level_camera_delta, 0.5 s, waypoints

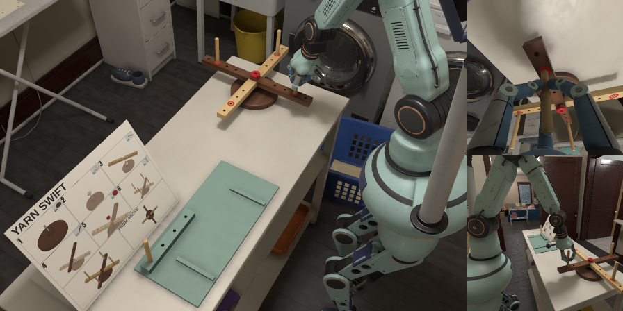R 211 1055 1236, -17 97 20, -98 -14 -15, 8, tips 0 -12 145, 11 6 146, -10 6 145. Base. Camera 1182, 0 76 65, 100 0 0

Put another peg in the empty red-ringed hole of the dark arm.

R500503500500500500492t500509495i487491491m512494493
